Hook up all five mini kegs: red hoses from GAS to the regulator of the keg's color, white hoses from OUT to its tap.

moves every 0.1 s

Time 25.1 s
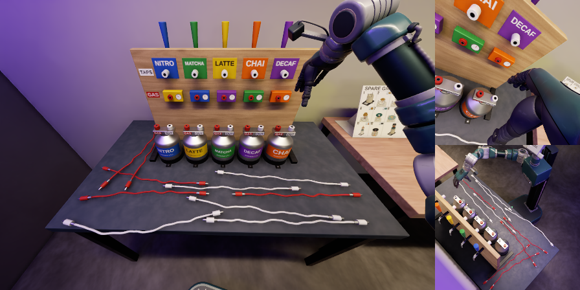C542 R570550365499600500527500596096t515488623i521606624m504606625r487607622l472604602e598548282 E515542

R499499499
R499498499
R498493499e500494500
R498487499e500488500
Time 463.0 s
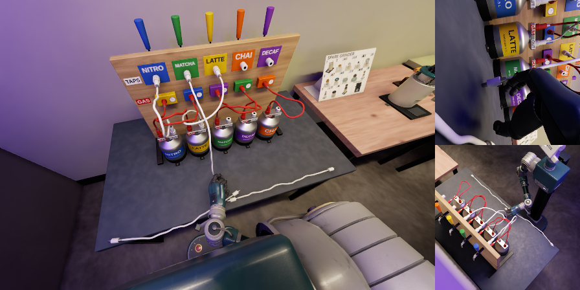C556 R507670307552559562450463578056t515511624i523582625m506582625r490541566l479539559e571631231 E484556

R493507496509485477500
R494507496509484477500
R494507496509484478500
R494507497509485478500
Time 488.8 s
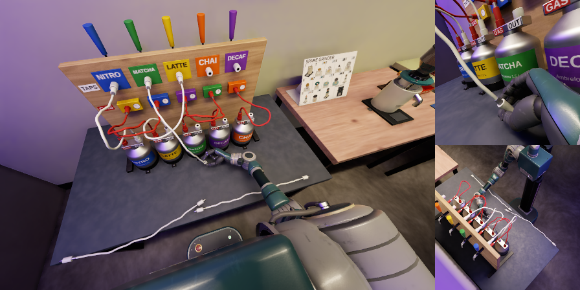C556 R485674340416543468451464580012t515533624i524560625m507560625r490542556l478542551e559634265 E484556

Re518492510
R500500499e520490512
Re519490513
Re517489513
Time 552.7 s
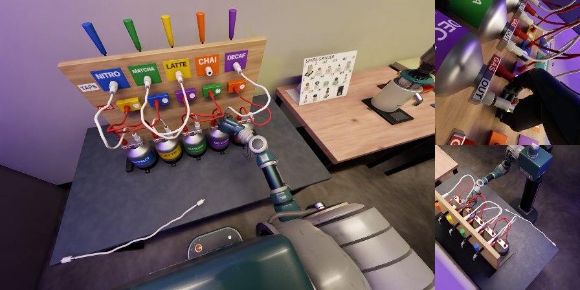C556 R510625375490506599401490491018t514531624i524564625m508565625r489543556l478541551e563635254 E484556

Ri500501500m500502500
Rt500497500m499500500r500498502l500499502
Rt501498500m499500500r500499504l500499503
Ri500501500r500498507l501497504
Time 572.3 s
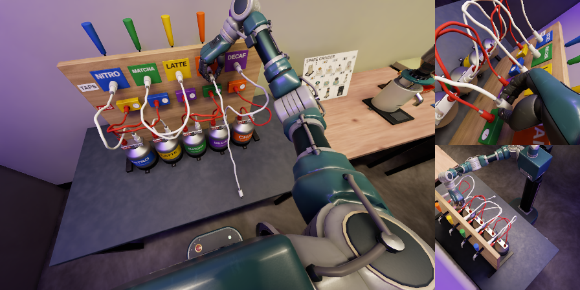C556 R496583387496599516404500471011t516534623i524561625m507561624r490543556l478542551e555571327 E484556

hold
R499499501501502500500
R499498504501503500500
R498499504
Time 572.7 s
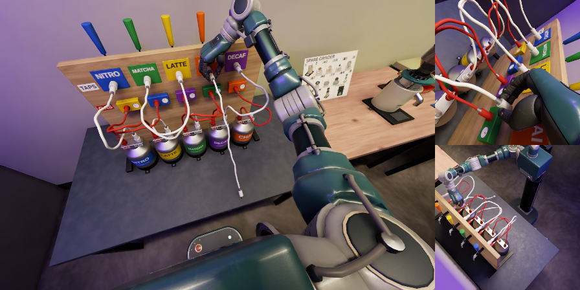C556 R496583388496599517404500474011t516534623i524561625m507561624r490543556l478542551e555571327 E484556

R497499505500501500500
R497499505
R498499504
R499499502
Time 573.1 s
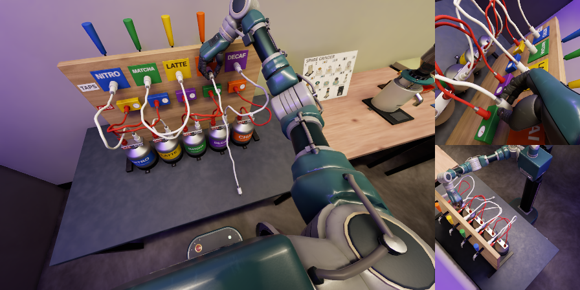C556 R495583391496599516403500474011t517534623i524561625m507560624r490543556l478542551e553570328 E484556

hold
Rt502531485m499487494
R499500501
R499499502
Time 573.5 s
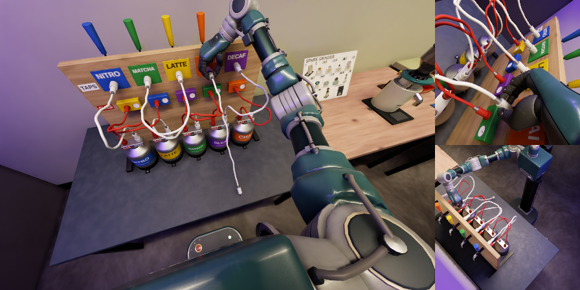C556 R495583391496599516403500474011t517534623i524561625m507561624r490543556l478542551e552569328 E484556

R498499503
R498499505
R498500504
hold
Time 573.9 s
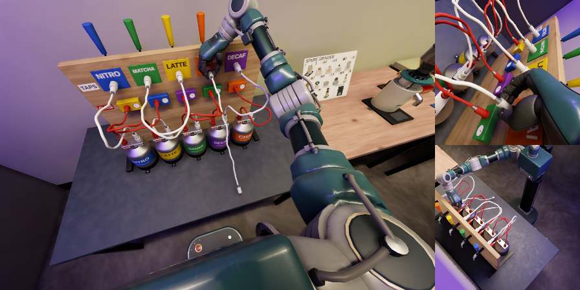C556 R495583392496599516403500474011t517534623i524561625m507561624r490543556l478542551e551568329 E484556

hold
hold
R500499499t500516494i498491497m499493497
R500499497500500500500t499500500i500499500m500499500
Rt500499500i500501500m500501500
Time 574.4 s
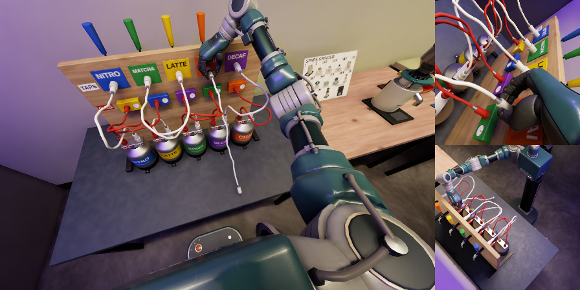C556 R495583392496599516403500474013t517533624i524561625m507561625r490543556l478542551e551569328 E484556

R500499497500499500500t500499500i500502500m500502500
R500500494501494500500t500499500i500502500m500502500
R501501492501490500500t500498500i500502500m500503500
R500501493500493499500i500502500m500502500
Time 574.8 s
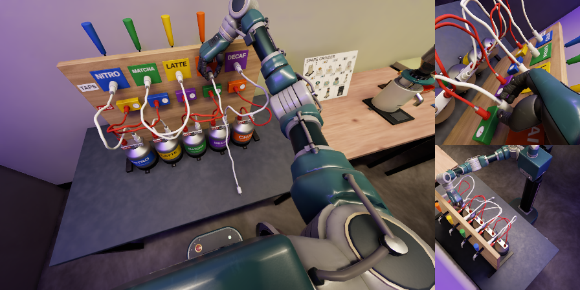C556 R495583390495598516406501466018t517531624i525564625m507564625r490543556l478542551e552569328 E484556

Rt500498500i500501500
R499499498500499500500t499498500r500499502l500499501
Ri499500500m500501500r500498506l501498505
Rt499499500r500498504l500498504
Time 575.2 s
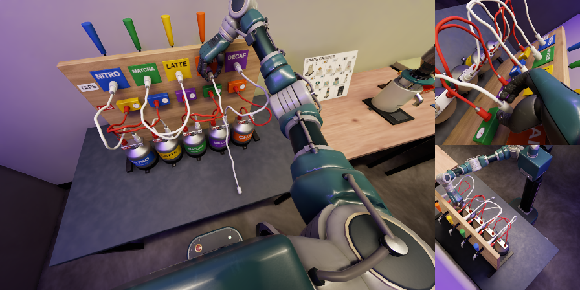C556 R495583389495599516407501464021t516529624i524565625m507565625r490542558l478541552e551569328 E484556

Rt499502500i499497500m499498500r500498508l501498507
Rt499504500i500495500m499496500r500499506
hold
Rt499503500i500495500m500496500
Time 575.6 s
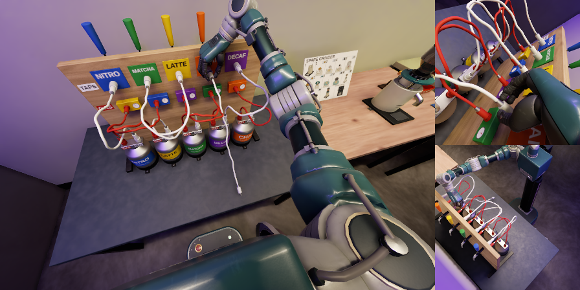C556 R495583389495599516407501464016t515531624i524561625m506562625r490540566l479539559e551569328 E484556

Rt500498500i500496500m500496500
Rt500499500i500499500m500499500
Rt501513496i499495498m500496498r500500499l500500499
Rt502526491i498488495m499490495r500500497l500500498
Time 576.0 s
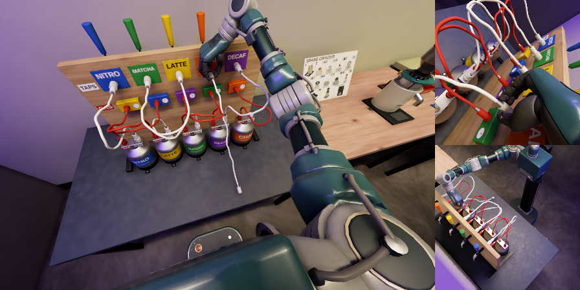C556 R495583389495599516407501464015t515530624i524559626m506560625r490540566l479539559e551569328 E484556

Rt504535484i497483492m499485492l501500497
Ri497483492m499485492r500500497
Rt503530487i496484494m500485493r500500497l501501497
Rt502524490i497487495m500488494
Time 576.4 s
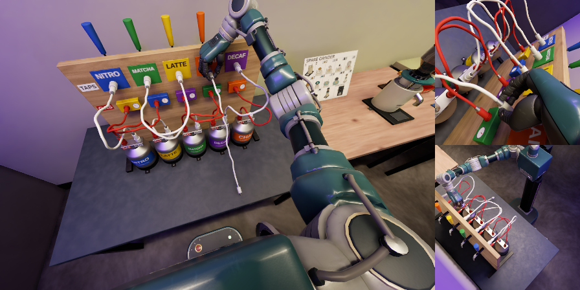C556 R495583389495599516407501464009t516534623i525558625m506559624r490540562l479539556e551569328 E484556

Rt502523491i497488495m500489495r500500497l500501498
Rt502521492i498489495m499490495r500501497l500500498
Rt502519493i497490496m499491496l500500498
R499500499499500500500t502522492i497489496m499490495r500501497l500501498
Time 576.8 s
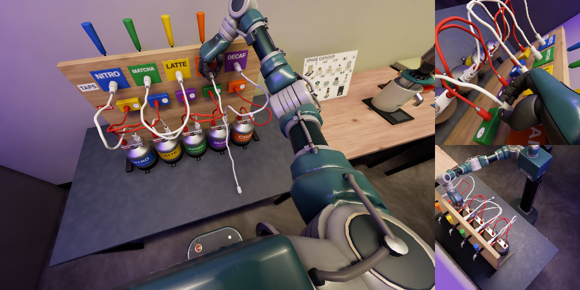C556 R495583389495599516407501464010t516534624i524558625m506559624r490541559l479540553e551569328 E484556

R499498500495500498500t502525490i497487495m499488494
R499496503491500497500t503528488i497485494m499486493r500501498l500501499
R499496506493500498500t504531486i497483493m499484492l500501499
R499498509t504534483i496480491m499482491r499501499
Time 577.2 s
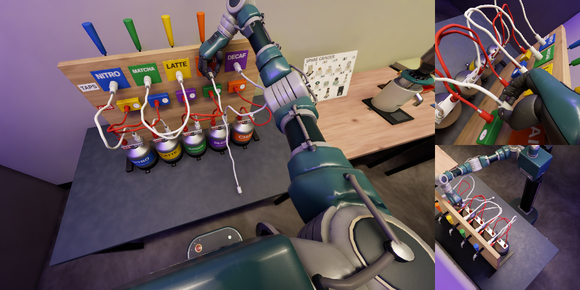C556 R495583390497600506407500463009t517535624i524559625m505559624r490542556l478541551e545563330 E484556

R500499510t503535482i496479490m500482490r499501499
R500500511t503535481i496479491m502483491
Rt503535481
R501501508r500501500
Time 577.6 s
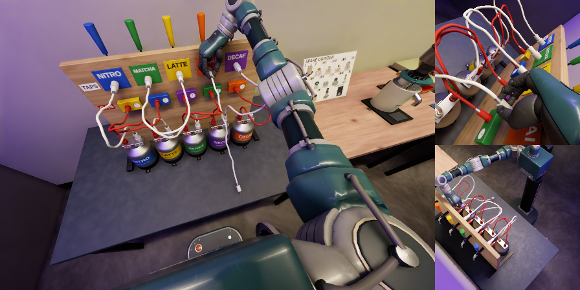C556 R495582393497600505407499463008t520537623i527561626m506560625r490543556l478542551e542559332 E484556

hold
hold
hold
hold
hold
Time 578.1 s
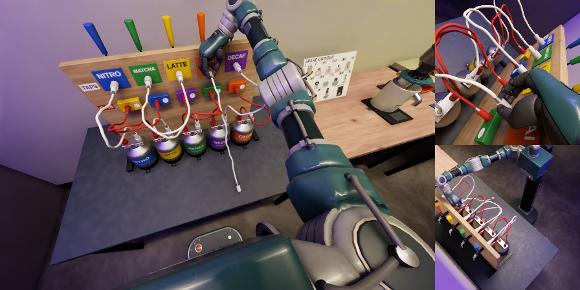C556 R495582393497600505407499462008t520538623i527562626m508561625r490543556l478542551e542559332 E484556

R501502508
R502502510
hold
R501502507
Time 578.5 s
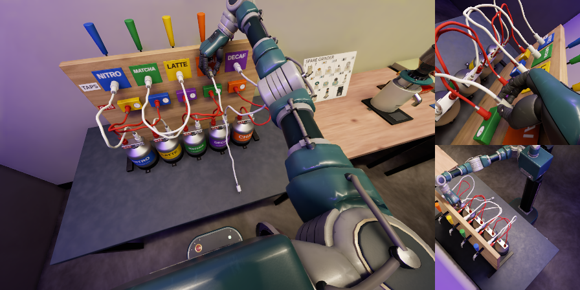C556 R496582394497600506407499462008t520539623i527562626m508562625r490543556l478542551e541558332 E484556

hold
R501502507
hold
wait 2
R499502500
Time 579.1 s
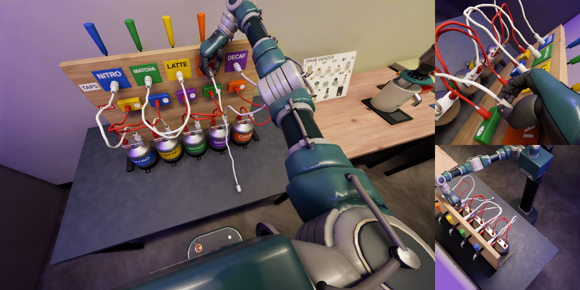C556 R495582394497600506407499462008t520539623i527562626m508561625r490543556l478542551e541558332 E484556

R497501494
R498501494
hold
R498500495
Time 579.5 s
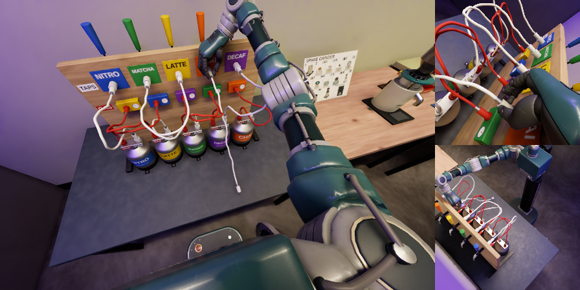C556 R495582392497600507407500463008t518538623i526561626m507561625r490543556l478542551e544562330 E484556

hold
R499499497500500500500
Rt503534481i494480491
R499499497
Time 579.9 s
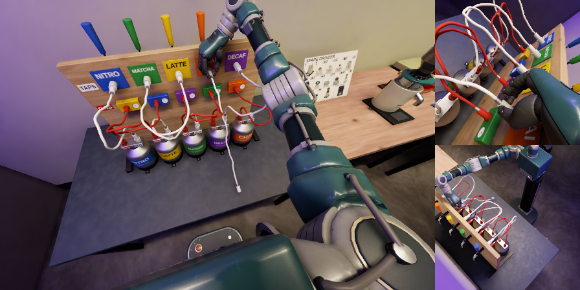C556 R495582391497600507407500463008t518537623i525561626m507560625r490543556l478542551e544562330 E484556

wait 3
Rt503527488i497484494m498486494
Rt501510496i499494498m499495498
Rt500499500i500501500m500501500
Rt500499500i500502500m501502500
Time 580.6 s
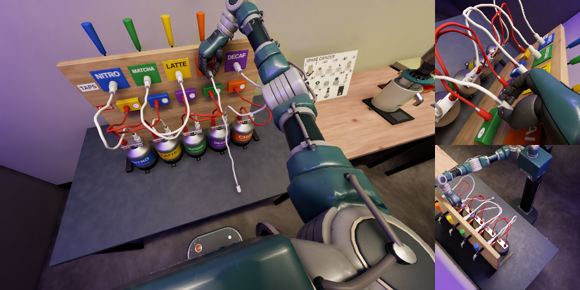C556 R495582391497600507407500463010t517535623i524561626m506561625r490543556l478542551e544562330 E484556

Rt500499500i499502500m501502500
Rt500499500i499502500m501502500
Rt500495499i500506499m500505500r500499501l500499501
Rt499488500i500510499m500511500r500500503
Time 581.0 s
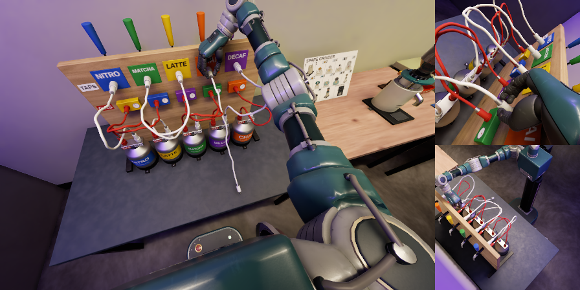C556 R495582391497600507407500463017t517532623i523565626m507564625r490543556l478542551e544562330 E484556

Rt498482500i500514499m499515500r500499504l501498505
Rt498482501i500515500m499517500r500497505l501499503
Ri500510500m499510500r500498506l501499506
Rr500500504
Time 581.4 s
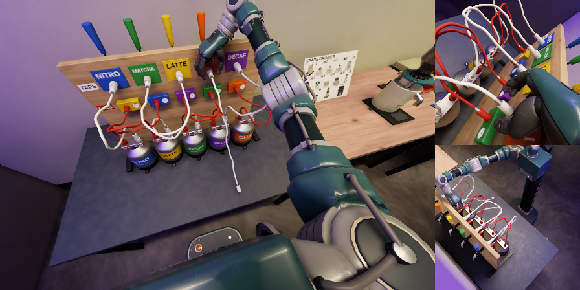C556 R495582391497600506407500463053t515513624i524581625m506582625r490540562l479540556e544562330 E484556

Ri500501500r500501503l500499504
Rr500500502l500500502
hold
Rr500499501
R499498498
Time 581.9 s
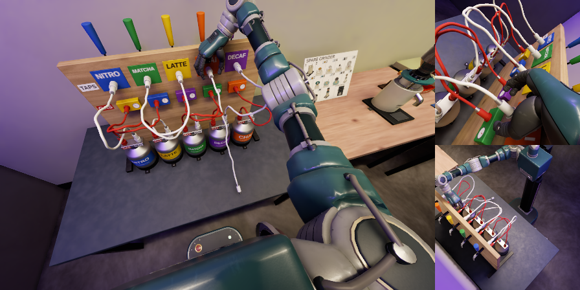C556 R495582391497600506407500463056t515511624i524582625m506582625r490540566l478539560e544562330 E484556

R499492496
R499486494
R501485486500501500500
R503490477500501501500
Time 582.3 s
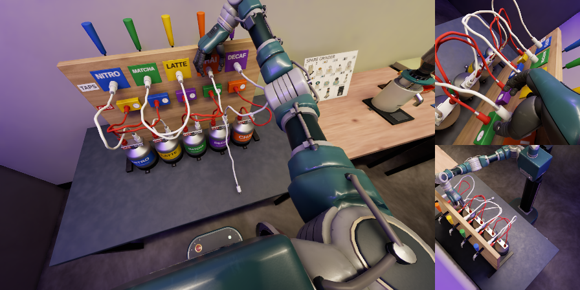C556 R495577388497600507407500464056t515511624i524582625m506582625r490540566l478539560e546562330 E484556

R508497465499502504500e533526493
R510501455498504507500e548532485
R513505447497507512500e555540476
R514508442496509517500e553550466
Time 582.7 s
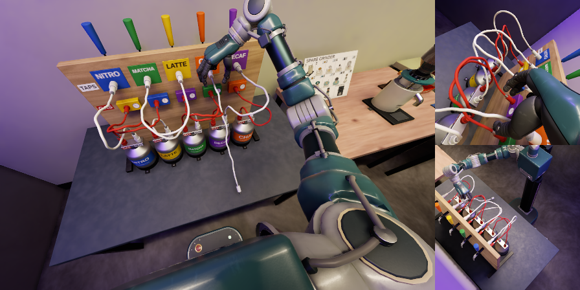C556 R499578368484599505405486472056t515511624i524582625m506582625r490540566l478539560e565576323 E484556

R514511442496509520500e550552457
R514513443497509521500e549547449
R514515447498508519500
R513518452499506516500
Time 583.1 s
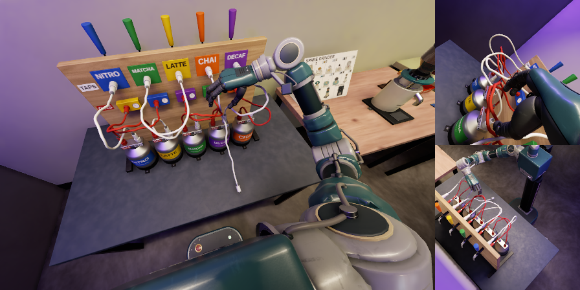C556 R504584345458590507410459484056t515511624i524582625m506582625r490540566l478539560e586596302 E484556

R512521456500505514500
R511528460501503513500e513539438
R512535464502502512500e497546435
R513545469503501510500e491542430
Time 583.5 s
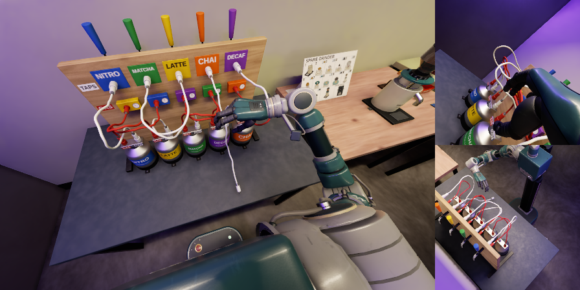C556 R509597329442580512419443487056t515511624i524582625m506582625r490540566l478539560e593612275 E484556

R515555473505500509500
R516561476507498508500
R517562479509497506500
R517561480512495502500
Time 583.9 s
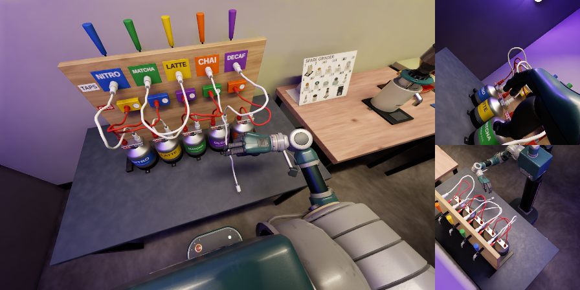C556 R516623320432571519426436477056t515511624i524582625m506582625r490540566l478539560e586624247 E484556

R518560479514493500500
R519559477516491497500
R520557476518490495500
R519553477516491494500
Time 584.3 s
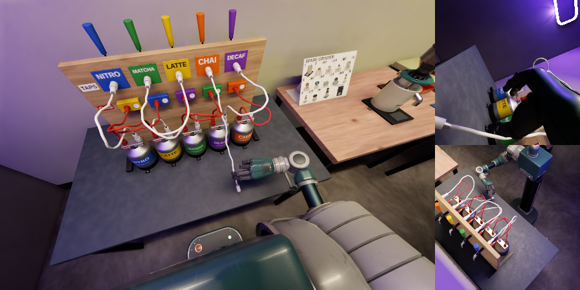C556 R525648310432568528429448453056t515511624i524582625m506582625r490540566l478539560e583625233 E484556

R517548478513492493500
R514541482510494494500
R511534486506496496500
R506526491503498498500
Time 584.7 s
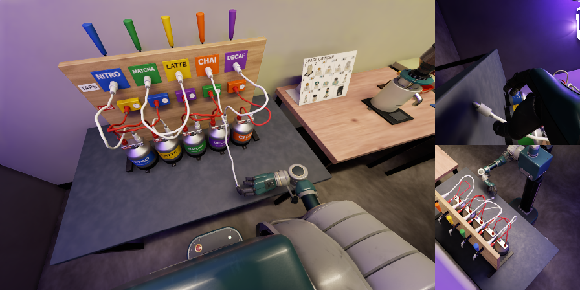C556 R531665303434569531430459442056t515511624i524582625m506582625r490540566l478539560e582624227 E484556

R501519495
R499510498
R499503499
hold
hold
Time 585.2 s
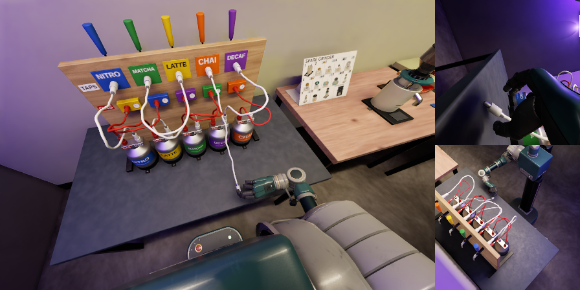C556 R531669302435569532430460442056t515511624i524582625m506582625r490540566l478539560e581624227 E484556

R499500500
hold
hold
R500500502
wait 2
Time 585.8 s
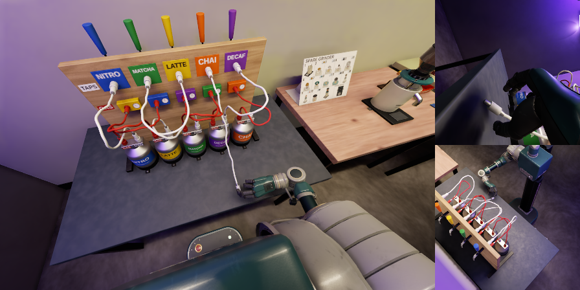C556 R531669303435569532430460442056t515511624i524582625m506582625r490540566l478539560e581625227 E484556

hold
R494505502498501500500t500506500i500494500m500495500
R489509505496501499500t500512500i500489500m500489500
R488510506496501499500t500504500i500496500m500495500
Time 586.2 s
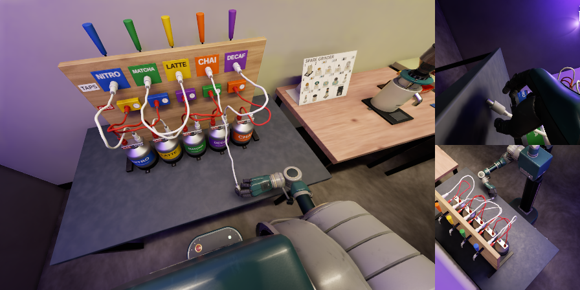C556 R528672304435570530429458444042t515518624i524575625m506575625r490540566l478539560e580626229 E484556

R490509504496501500500t501511499i500496499m500496499r500500499l500500499
R492507502498501500500t500499500i500498500m500499500r500501500l501500500
R494505502t500503500i500495500m500496500r500500501
R497503501t500501501m500497501r500500501
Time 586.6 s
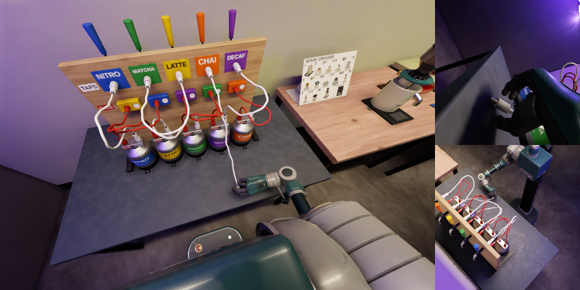C556 R526675305436571528428456446036t515521624i524572625m506572625r490540566l479539560e578627231 E484556

R499501500t501510498i499496499m500496499r500500499l500500499
Rt502524494i499489498m500490497r500500497l500500497
Rt503529490i499486496m500487495
Rt499492502i501503501m500502502r500500501l500500501
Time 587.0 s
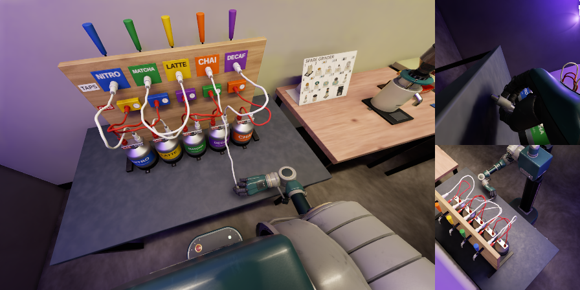C556 R526675306436571528428457446013t516537621i523565624m506565623r490540564l479539557e578628231 E484556

Rt499484504i501506502m500506503l500500502
Rt499482504i500507502m500506503
R499499499t500492501i500503500m500502500l500500501
Rt500499500
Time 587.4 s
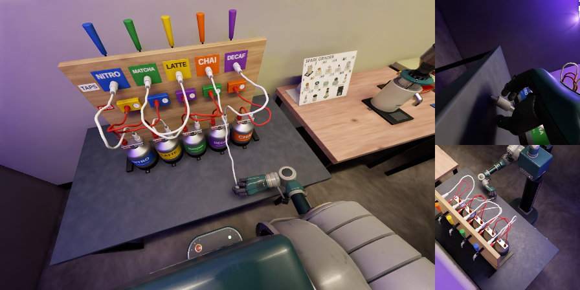C556 R526675305436571528428457446034t515522625i524571626m506571626r490540566l479539559e578627231 E484556

Ri500499499
Ri500499500
Rt500501500
R499500499t500507500i500496500m500495500
R498500498t500512500i500490500m500489500
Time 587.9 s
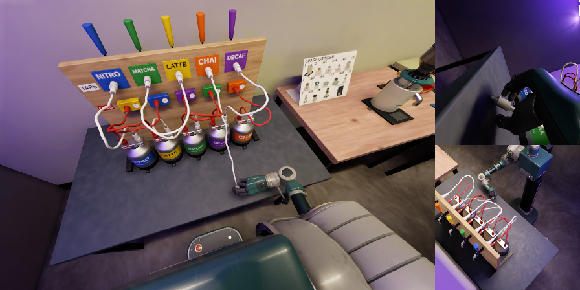C556 R526675305436571528428457446031t515524625i524570625m506570625r490540566l478539560e578627231 E484556

R497500498t500513500i500488500m500488500
Rt500505499i500498500m500499500
Rt502517494i499494498m500494497r500500498l500500498
Rt504531486i497487495m499487493r500500497l501500497
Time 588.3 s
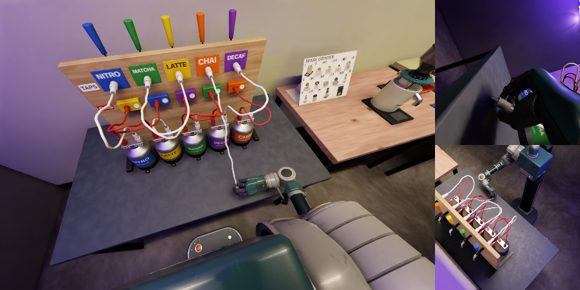C556 R525675305436571528428457446014t515534624i524563625m506563625r490540566l478539559e578628231 E484556

Rt505535482i497481493m499482491
Rt504534482i497480492m499481490r500500497l501501497
Rt504535482i497478491m499480490r500500497
Ri497479491l500500498
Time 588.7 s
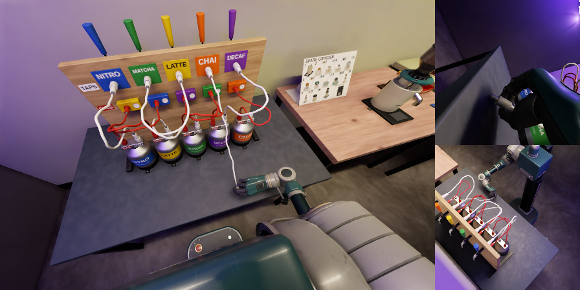C556 R525675305436571528428457446011t516536623i524562625m508562625r490540562l479540555e578628231 E484556

Rt504534482r500500497l500500498
Rt504533484i496482493m497481491l500500498
Rt504531485i495484494m497482492r500501497l500501498
Rt504530486i496485494m498483492l500501498
